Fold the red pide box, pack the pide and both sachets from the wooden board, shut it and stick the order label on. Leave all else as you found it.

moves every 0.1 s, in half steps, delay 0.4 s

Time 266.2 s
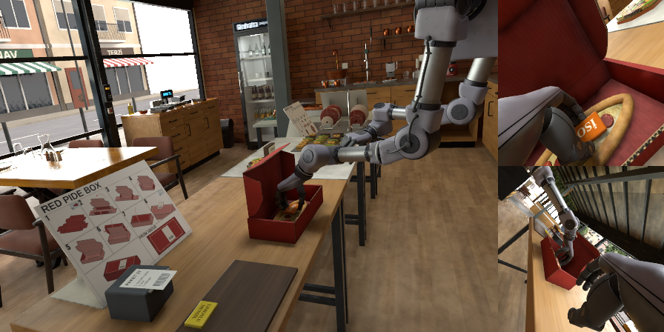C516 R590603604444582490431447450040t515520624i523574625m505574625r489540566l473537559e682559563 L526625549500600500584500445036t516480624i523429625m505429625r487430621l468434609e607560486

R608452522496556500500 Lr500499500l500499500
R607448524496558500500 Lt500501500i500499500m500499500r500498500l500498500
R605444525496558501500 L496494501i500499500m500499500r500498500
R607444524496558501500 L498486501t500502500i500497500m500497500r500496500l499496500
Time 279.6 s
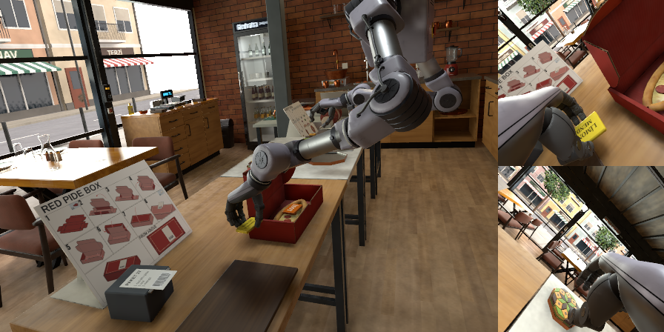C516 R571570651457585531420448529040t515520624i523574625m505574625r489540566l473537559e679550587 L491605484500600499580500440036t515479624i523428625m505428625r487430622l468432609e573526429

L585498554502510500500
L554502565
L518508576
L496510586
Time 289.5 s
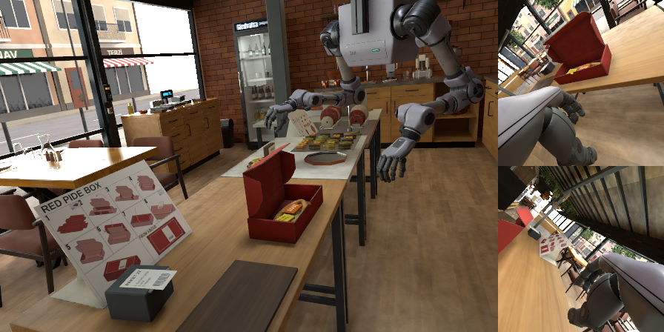C516 R520574662451585478434448446040t515520624i523574625m505574625r489540566l473537559e631552722 L616608552500600500596500528056t515489624i524418625m505418625r486418622l465418610e706549602

hold
R499516484499492498500t500497500i500502500m500503500 L463482502499510503500t500496500i500503500m500503500r500503500l500502500
R500532467495484496500 L427464503500522507500i500502500m500501500r500504500l501504500
R498540459494480494500i500502500 L402452502499528510500t501483498i499508499m500504499l501504500
R498540459494478494500 L405452503501528509500t500498500i500502500m500503500l500501500
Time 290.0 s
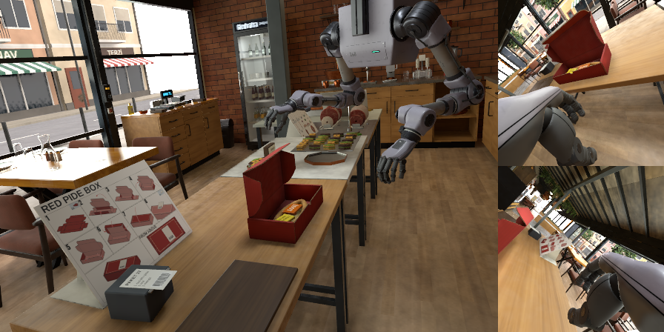C516 R520574662451585478434448446040t515520624i523574625m505574625r489540566l473537559e631554722 L616609552500600500596500528056t515489624i524418625m505418625r486418622l465418610e706550602

R501540460497478495500 L408454503501528509500t500492499i500505500m500504500r500501500l500501500
R499540461497478495500 L406454504501528509500t500506501i500499501m500501501
R501540460494480494500 L405454503499528510500
R499540461494480494500 L408456503501526509500i500498500m500499500
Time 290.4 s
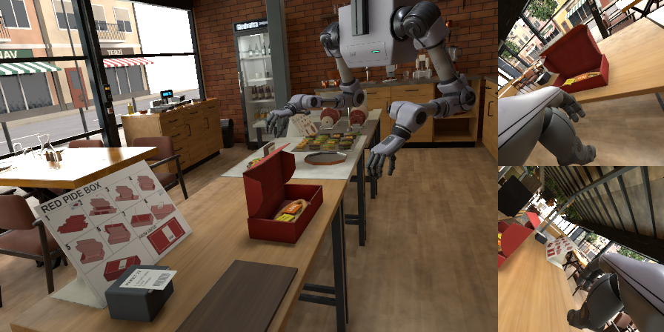C516 R520579656455585472438448441044t515517624i523576625m505577625r489540566l473537559e629555720 L604603553496600499599504516047t515483624i523422625m505420625r486421622l465421610e696556601

R501542460496478493500 L408454503501526509500
R498540459496478493500 L409454502501526509500
R499538461494478494500 L408454503499526510500
R499540461494480494500 L408456503500528512500
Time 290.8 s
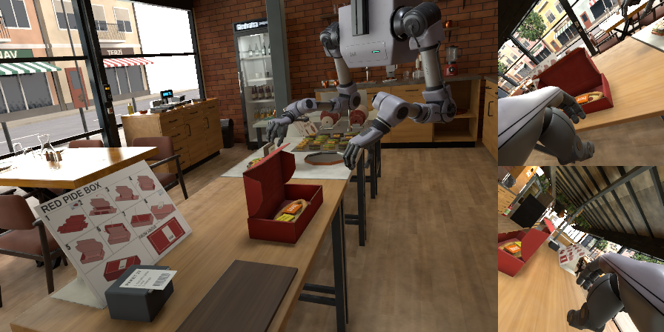C516 R521588647463586464445448434045t515517624i523577625m505577625r489540566l473537559e623558717 L584594553490599501599510497043t515482624i523424626m505423626r486422622l465422610e676564598

R499540461496480493500 L408456503502528511500
R500542458496478493500 L407454502501528509500
R498538459494478494500 L408454501499526510500
R499540461494480494500 L409454502499526510500
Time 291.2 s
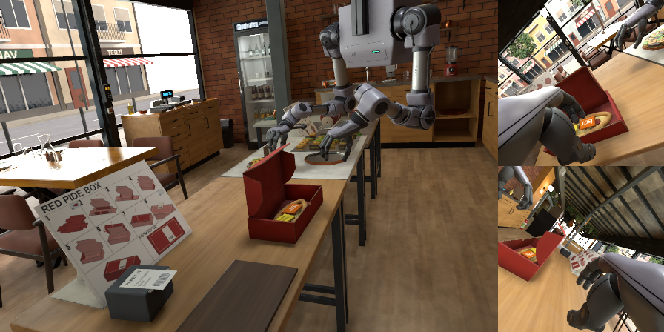C516 R521596639472585456453448428045t515517624i523577625m505577625r489540566l473537559e616561714 L565584554484599503596516478046t515484625i523423625m505423625r486422622l465422610e654566593

R499540461496480493500 L408454503499526510500
R498540459496478493500 L407454502499526510500
R498538459495478496500 L408456503501526509500
R499540456495480496500 L412458503501526509500
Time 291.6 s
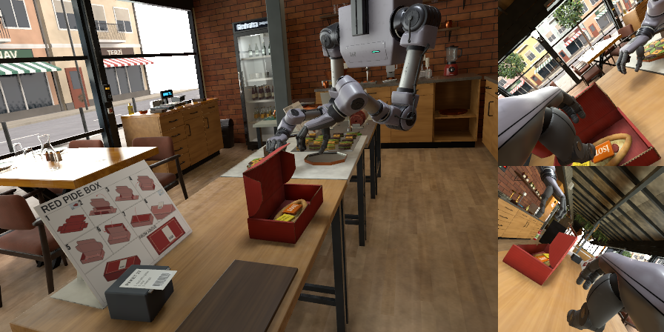C516 R521605630482585450462447424045t515517624i523577625m505577625r489540566l473537559e608563710 L545575555478597507588523459046t515484625i523423625m505423625r486422622l465422610e634562586

R489534441498488497500 L439474508500516507500
R479532426 L463494516
R473528415 L478506521
R473528418 L479508520
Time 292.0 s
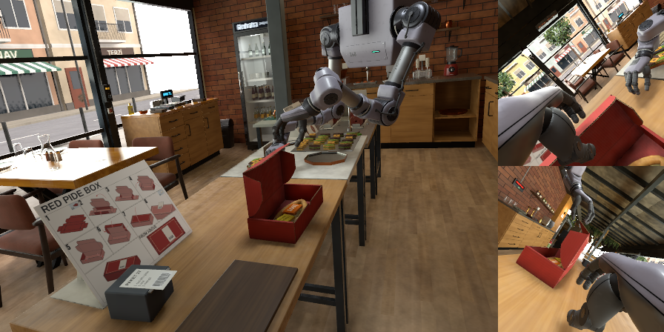C516 R521613621493583445472446421045t515517624i523577625m505577625r489540566l473537559e599565702 L526565556474596511577528443046t515484625i523423625m505423625r486422622l465422610e615553579

R470526415 L477506519
R475524422 L480506517
R484516448 L489504512
hold
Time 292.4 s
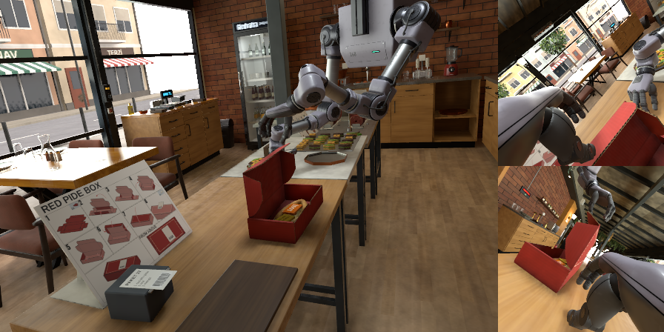C516 R518620607497583444475445420045t515517624i523577625m505577625r489540566l473537559e590565688 L516563558472595513572530437046t515484625i523423625m505423625r486422622l465422610e607548579

hold
hold
R496502479 L499504498
R492504458 L499510498
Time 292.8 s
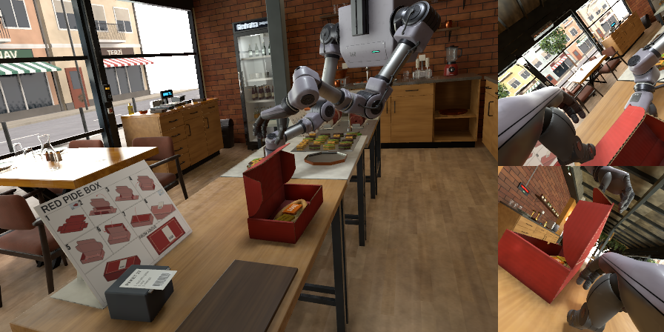C516 R513625591497583444475445420045t515517624i523577625m505577625r489540566l473537559e580562674 L512564561472595513572530438046t515484625i523423625m505423625r486422622l465422610e605547582

R489502445 L502512499
R489502448 L502514499
R492504453 L501516502
R493504459 L502518499
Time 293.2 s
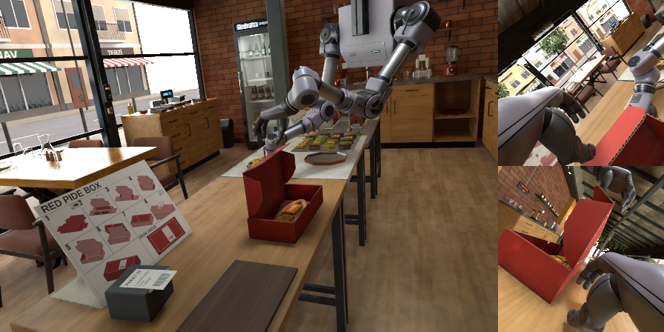C516 R513625591497583444475446420045t515517624i523577625m505577625r489540566l473537559e580561673 L512564562472595513572530438046t515484625i523423625m505423625r486422622l465422610e605547582

R496502474 L506524499
L513532494
L521538492
L526538489
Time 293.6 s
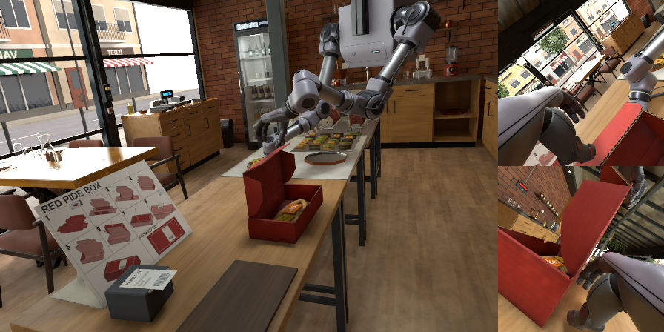C516 R511626580497583444475445420045t515517624i523577625m505577625r489540566l473537559e573557664 L512567562472595513572530438046t515484625i523423625m505423625r486422622l465422610e606548582

L534542486t500501500
L537544484
L541546482
L542546481t500502500
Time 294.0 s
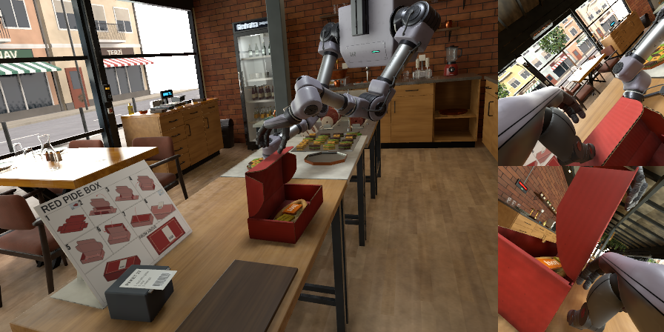C516 R510626576497583444475445420045t515517624i523577625m505577625r489540566l473537559e571555661 L515573561472595513572530438045t515483625i523423625m505423625r486422622l465422610e608550581

L542548481t500502500
L542548481t500502500
L542552481502500503500
L541554482506502510500i500503500
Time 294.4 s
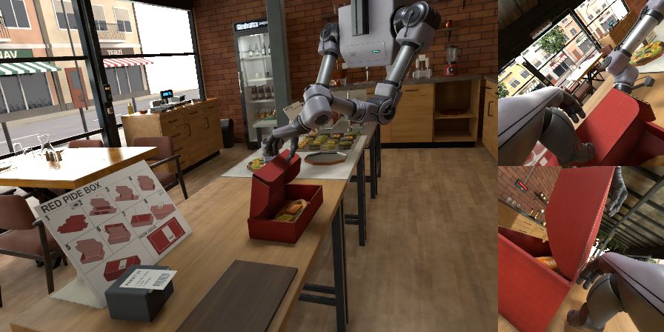C516 R510626576497583444475445420045t515517624i523577625m505577625r489540566l473537559e571555661 L522581557472595513572530438045t515482624i523423625m505423625r486422622l465422610e616554579

L537552484509502518500
L534552486513500525500t500499500i500502500r500501500l500501500
L530550488515500531500t500493500i500504500m500502500r500505500l501504500
L526548489516500533500t500491499l501505500
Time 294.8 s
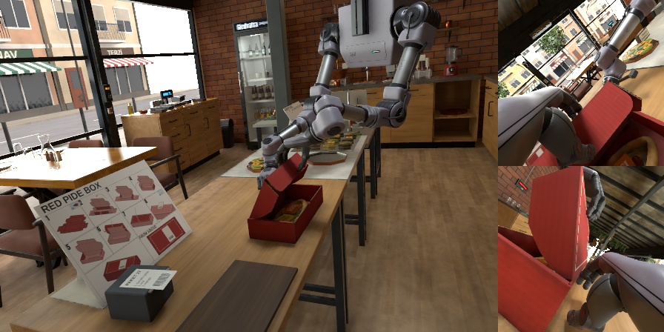C516 R510626577497583444475445420045t515517624i523577625m505577625r489540566l473537559e571555661 L530590553470595513572531438048t515484624i523421625m505423625r486422622l465422610e624557576

L521544492516500533500
L517542494514500529500
L511536495508500516500m500502499
L506528499501500502500
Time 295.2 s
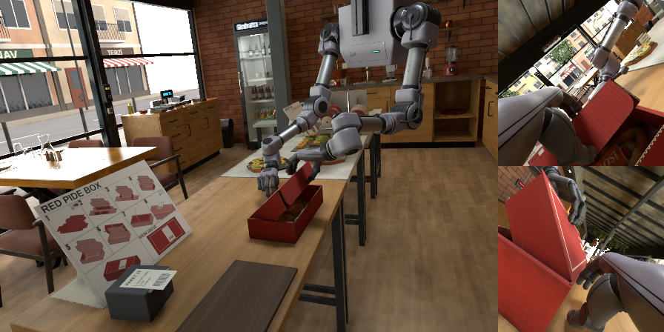C516 R510626576497583444475445420045t515517624i523577625m505577625r489540566l473537559e571555661 L536599551456587521565547440049t515486624i523420625m505423625r487424622l466423610e636560570

L499518503493500485500t500495500
L495510503487500475500t500497500i500504500m500501500
L493504504490500480500t500498500i500502500m500499500
Lt500499500
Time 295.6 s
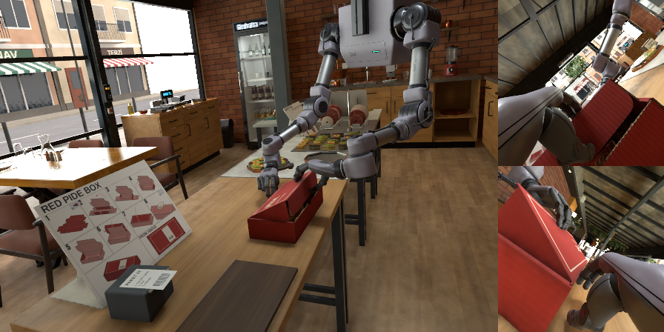C516 R511626576497583444475445420045t515517624i523577625m505577625r489540566l473537559e571555661 L539606549441575528555564445046t515482624i523420625m505424625r487427622l466427610e641559564

Li500501500
Lt499499500i500501500
L497502502498500497500t499500500
L497500502493500485500t500499500i500501500
